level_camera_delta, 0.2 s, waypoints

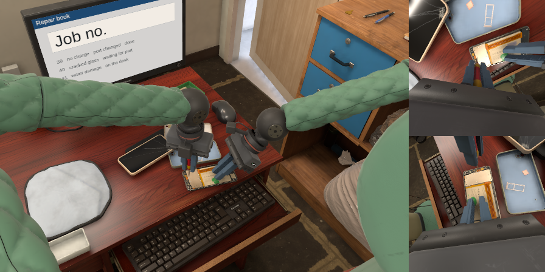R 71 803 649, -65 73 -21, -30 0 95, 13. L -11 763 639, -1 100 -1, 96 0 -29, 13. Base. Camera 824, 3 71 70, 100 -4 0

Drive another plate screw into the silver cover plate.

R500506500500500499500 L501501500500496499487 B500500500
